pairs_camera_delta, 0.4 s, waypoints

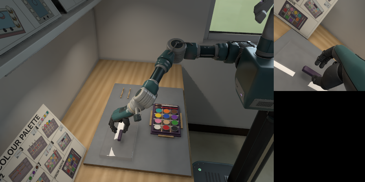R -81 186 976, -5 82 57, -99 -11 7, 25, tips 15 26 125, 23 67 125, 6 67 125, -10 41 65, -21 39 59. Base. Camera 798, 1 -82 -57

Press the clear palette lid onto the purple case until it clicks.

position x=-2 y=+19 z=+14 grip=-11 thumb thumb_x=+0 thumb_y=+6 thumb_z=+0 index index_x=+0 index_y=-5 index_z=+0 middle middle_x=+0 middle_y=-5 middle_z=+0 ring ring_x=+0 ring_y=+0 ring_z=+0 little little_x=+0 little_y=+0 little_z=+0 | base forward=+0 left=+0 turn_left=+0.0
